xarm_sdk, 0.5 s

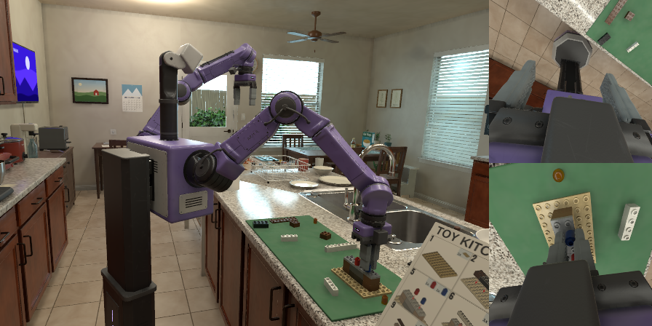R 330 -629 85, 0 0 -100, -92 40 0, 14. L 480 95 526, 0 0 -100, 0 -100 0, 94. Base. Camera -520 -1046 523, 65 74 -18, 75 -66 3
right.set_servo_cartesian([329.7, -629.5, 85.1, 180.0, 0.0, -113.4])
right.set_gripper_position(130)
left.set_servo_cartesian([480.0, 95.2, 526.1, 180.0, -0.1, 0.0])
left.set_gripper_position(850)
base.move(0.0, 0.0, 0.0)

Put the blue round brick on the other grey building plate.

right.set_servo_cartesian([329.3, -630.6, 82.7, 180.0, 0.1, -113.3])
right.set_gripper_position(3)
left.set_servo_cartesian([480.4, 94.8, 525.9, 180.0, 0.0, 0.0])
